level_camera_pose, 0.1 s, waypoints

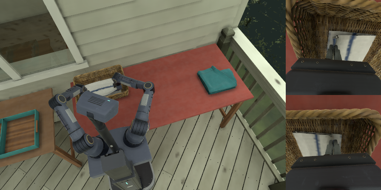R -337 1541 1032, -10 99 13, 35 16 -92, 4. L -621 1541 945, 0 98 18, -29 -17 94, 4. Base. Camera 2403, -6 85 52, 100 7 0
R416885508490599513535516408004 L345885486500598518471483594004 B500500500

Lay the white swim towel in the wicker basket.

R416886507491599514536516408000 L345886486501599516471484594003 B500501500
